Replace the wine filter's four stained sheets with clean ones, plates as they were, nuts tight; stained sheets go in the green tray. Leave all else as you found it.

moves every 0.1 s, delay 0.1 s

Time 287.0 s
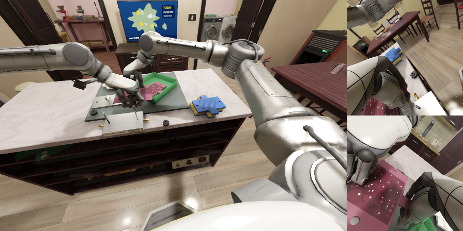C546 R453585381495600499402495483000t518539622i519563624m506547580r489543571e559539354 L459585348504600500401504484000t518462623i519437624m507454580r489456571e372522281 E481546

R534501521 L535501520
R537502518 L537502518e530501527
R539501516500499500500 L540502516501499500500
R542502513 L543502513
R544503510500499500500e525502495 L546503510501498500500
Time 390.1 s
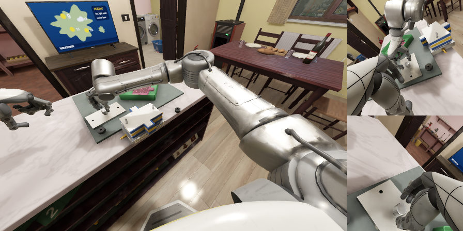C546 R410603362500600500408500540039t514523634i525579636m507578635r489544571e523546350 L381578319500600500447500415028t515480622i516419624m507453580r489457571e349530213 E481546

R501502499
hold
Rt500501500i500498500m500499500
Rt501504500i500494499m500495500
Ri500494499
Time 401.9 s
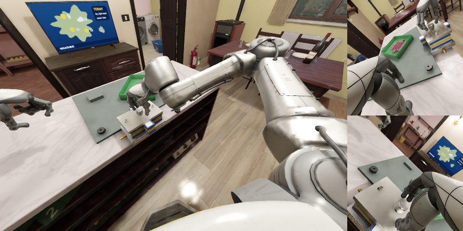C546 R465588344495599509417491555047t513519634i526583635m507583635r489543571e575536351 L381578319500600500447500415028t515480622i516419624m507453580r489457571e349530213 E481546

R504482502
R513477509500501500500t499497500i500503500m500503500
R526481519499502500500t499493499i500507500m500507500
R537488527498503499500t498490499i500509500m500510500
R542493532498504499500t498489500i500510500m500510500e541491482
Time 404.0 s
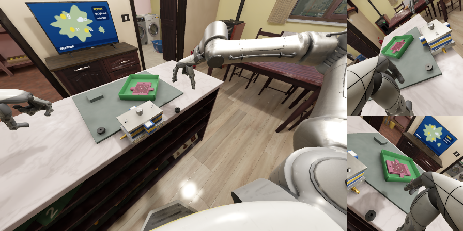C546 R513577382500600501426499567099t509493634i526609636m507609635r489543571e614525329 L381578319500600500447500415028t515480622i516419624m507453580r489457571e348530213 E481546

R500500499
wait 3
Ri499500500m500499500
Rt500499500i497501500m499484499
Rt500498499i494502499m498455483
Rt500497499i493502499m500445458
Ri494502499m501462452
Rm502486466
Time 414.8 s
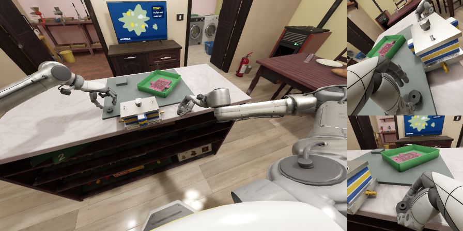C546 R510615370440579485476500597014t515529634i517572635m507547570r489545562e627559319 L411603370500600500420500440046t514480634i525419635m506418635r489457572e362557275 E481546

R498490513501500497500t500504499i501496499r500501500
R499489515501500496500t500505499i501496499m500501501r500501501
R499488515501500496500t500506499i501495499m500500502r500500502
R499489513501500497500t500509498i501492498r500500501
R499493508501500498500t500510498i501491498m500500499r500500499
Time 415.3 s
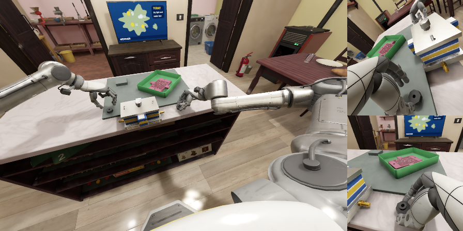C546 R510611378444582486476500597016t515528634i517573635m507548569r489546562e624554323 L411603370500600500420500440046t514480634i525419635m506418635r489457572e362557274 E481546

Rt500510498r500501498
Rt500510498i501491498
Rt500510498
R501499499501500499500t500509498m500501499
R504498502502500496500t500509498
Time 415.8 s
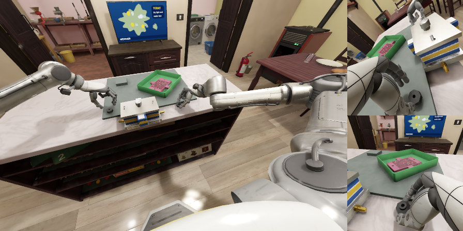C546 R510609380446583487476500597015t515529634i516573635m507548569r489547561e623553324 L411603370500600500420500440046t514480634i525419635m506418635r489457572e362557274 E481546

R508496505504499492500t500509498
R512494509506497488500t499509498
R514494511508496485500t499509498i501492498
R516494512509496484500t499510498i501491498e492483506
R516495512509496483500t499508498i501492498e493486506
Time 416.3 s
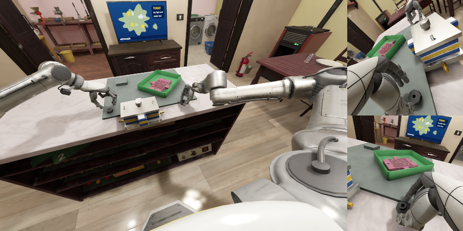C546 R516608385463593494472495596016t515529634i516573635m507549568r489547561e622548325 L411603370500600500420500440046t514480634i525419635m506418635r489457572e362557274 E481546

R516495512508496483500t499509498i501491498
R515496511508496483500t499508498i501492498
R515497511508497484500t499509498
R516498511509497484500t499509498
R516499512509496483500t499509498
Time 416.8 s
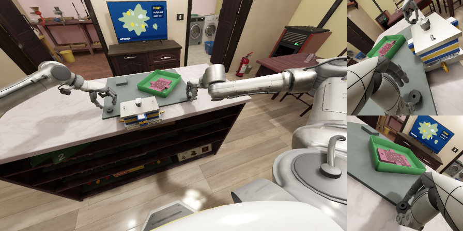C546 R526607392492599506463491593016t515529634i516573635m507549568r489547561e619542327 L411602370500600500420500440046t514480634i525419635m506418635r489457572e362557274 E481546

R516500511509496483500t499509498i501491498
R516500511508496484500t499509498
R516500512508496484500t499509498
R516502512509496483500t499509498
R516503511509497483500t499509498e493501507
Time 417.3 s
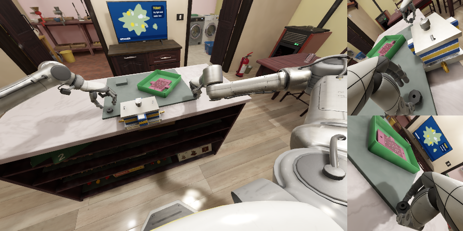C546 R536607399520595522453490588016t515529634i516573635m507549568r489547561e617542329 L411602370500600500420500440046t514480634i525419635m506418635r489457572e362557274 E481546

R516504511508497484500t499509498
R516503512509496484500t499509498
R516505511509496483500t499509498
R517505511509496483500t498509498
R517506511508496484500t498509498
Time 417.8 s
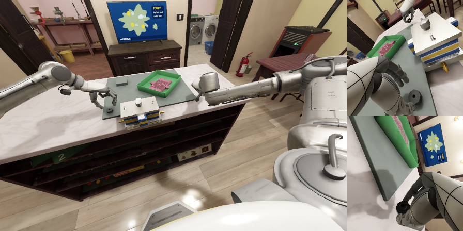C546 R545610407545581538445492583016t515529634i516573635m507549568r489547561e615544331 L411603370500600500420500440046t514480634i525419635m506418635r489457572e362557274 E481546

R516507511508497484500t498509498
R514506510507497486500t498509498
R511504507506497490500t498510497
R507502503503499494500t498509498
R502500500t498509498
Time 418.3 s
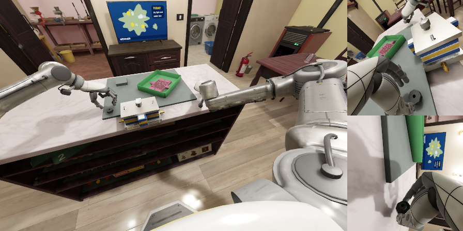C546 R553612412560563550438496579016t515529634i516573635m507549568r489547561e614547332 L411603370500600500420500440046t514480634i525419635m506418635r489457572e362557274 E481546

Rt498510498
Rt498510497
Rt498510497
Rt498510498
R500500499t498511498i502490498
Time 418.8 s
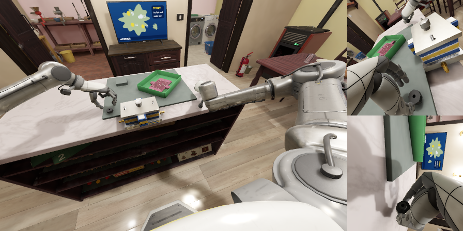C546 R553612413561562550439496579016t515529634i516573635m507549568r489547561e613548333 L411603370500600500420500440046t514480634i525419635m506418635r489457572e362557274 E481546

R500503499501499500500t498512497i502489497
R500505498t498511497i502489498
R500505498t497510498i501490498
R500503499t499505499i501495499
R500502499t500500501i500500499
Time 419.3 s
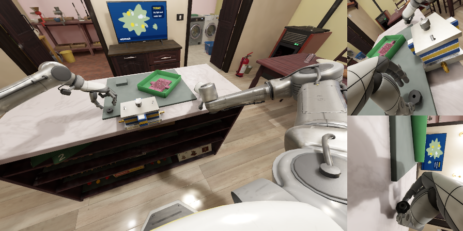C546 R553614413560562551438496578016t515529634i517573635m507549568r489547561e613549333 L411603370500600500420500440046t514480634i525419635m506418635r489457572e362557274 E481546

Rt500500499i500501500
Rt500500499i500501500
R500500499t500499499i500501500
Rt500499500i500501500
Rt499495500i500505500m500500501r500500501
Rt499494500i500505500m500499505r500498505
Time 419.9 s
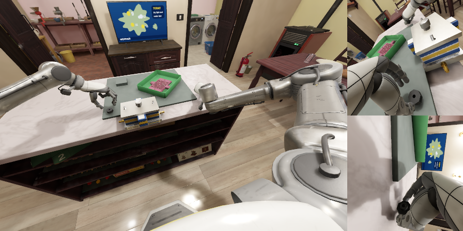C546 R553615413560562551438496578019t515527634i517575635m507549568r489547561e613550333 L411603370500600500420500440046t514480634i525419635m506418635r489457572e362557274 E481546

Rm500499506r500499506
Rm500500506r500499506
Rm500500506r500499505
Rm500499505r500498504
Rm500499504
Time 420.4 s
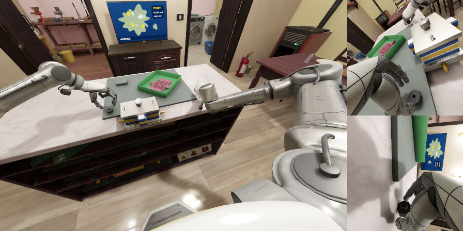C546 R553615413560562551438496578027t514521634i517580635m507548576r489545569e613550333 L411603370500600500420500440046t514480634i525419635m506418635r489457572e362557274 E481546

hold
R500499499498500502500
R500498499495500505500
R501497500493500509500
R502496501491500512500
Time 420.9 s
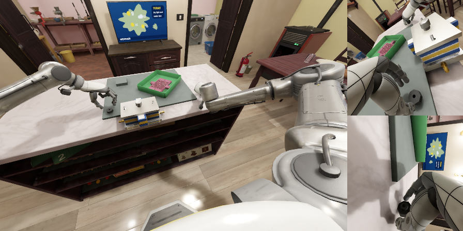C546 R553615412558565549438497579026t514521634i517580635m507547580r489543571e614549332 L411603370500600500420500440046t514480634i525419635m506418635r489457572e362557274 E481546

R503496501489500514500
R503496501488500515500
R503496501489501516500
R503496502489501516500
R503497501488500515500
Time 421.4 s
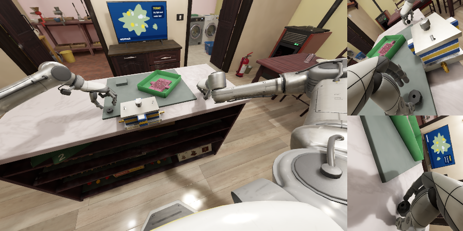C546 R554615413540585534440496580026t514521634i517580635m507547580r489543571e619544328 L411603370500600500420500440046t514480634i525419635m506418635r489457572e362557274 E481546

R503497501488500515500
R503498501489500515500
R503497502489500515500
R503498501489501515500
R503498501488501515500
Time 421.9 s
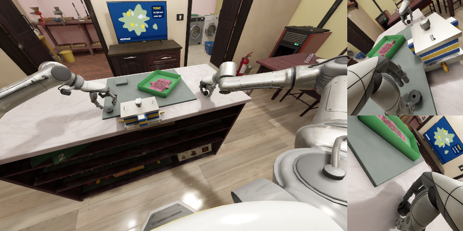C546 R554615413514598514441497580026t514521634i517580635m507547580r489543571e621539325 L411603370500600500420500440046t514480634i525419635m506418635r489457572e362557274 E481546

R503498501488501515500
R503498502489500515500
R503499502489500515500
R502499501488501515500
R501499500488501515500
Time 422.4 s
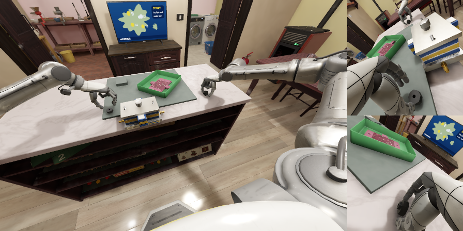C546 R555614414487599493442498581026t514521634i517580635m507547580r489543571e620537325 L411603370500600500420500440046t514480634i525419635m506418635r489457572e362557274 E481546

R502500500488500515500
R503500501488500515500
R502500501488500515500
R501499500489500514500
R501499499491500512500
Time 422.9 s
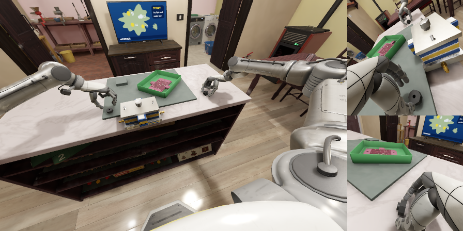C546 R555614414461588473443500582026t514521634i517580635m507547580r489543571e618546329 L411603370500600500420500440046t514480634i525419635m506418635r489457572e362557274 E481546

R501499499494500508500e490510507
hold
hold
hold
hold
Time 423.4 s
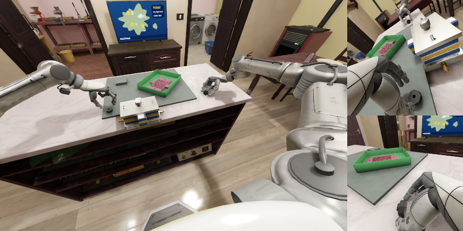C546 R555613414450580466443500582026t514521634i517580635m507547580r489543571e616549330 L411602370500600500420500440046t514480634i525419635m506418635r489457572e362557274 E481546

Rt500503500i499498500
Rt501506500i500496500
R500499499t501504500i500496500
Rt500503500i500496500
Rt500502500i499496500
